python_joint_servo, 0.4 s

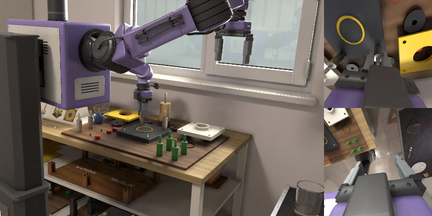R joints 161 65 35 99 -21 -124 66, 450 -400 419, 0 0 -100, 0 -100 0, 94. L joints 92 21 61 67 -55 -76 -132, 597 146 87, 0 0 -100, 27 96 0, 24. Torso joints 821. Base. Camera -537 -947 515, 74 63 -24, 66 -75 4
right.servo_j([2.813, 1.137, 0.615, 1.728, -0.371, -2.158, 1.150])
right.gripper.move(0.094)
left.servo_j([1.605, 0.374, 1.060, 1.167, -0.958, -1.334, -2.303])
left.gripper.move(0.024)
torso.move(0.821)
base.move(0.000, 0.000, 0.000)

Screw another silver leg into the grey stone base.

right.servo_j([2.811, 1.139, 0.615, 1.731, -0.376, -2.155, 1.149])
left.servo_j([1.543, 0.395, 1.164, 1.164, -1.032, -1.404, -2.908])
left.gripper.move(0.034)
torso.move(0.823)
